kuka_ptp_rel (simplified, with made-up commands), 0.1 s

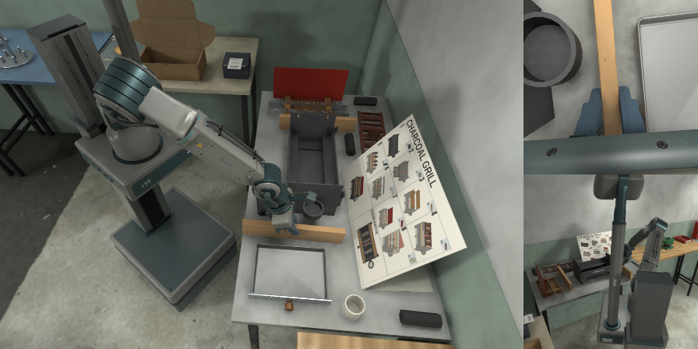R joints 20 47 37 104 -43 21 7, 633 108 61, 30 21 -93, 56 -83 -1, 17. Torso joints 538. Base. Camera 855 -302 857, -41 49 -77, 77 64 0

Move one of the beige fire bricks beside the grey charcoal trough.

PTP_REL {A1 -0.27, A2 0.31, A3 -0.42, A4 -0.01, A5 -0.22, A6 -0.54, A7 0.07}
GRIP(28.2)
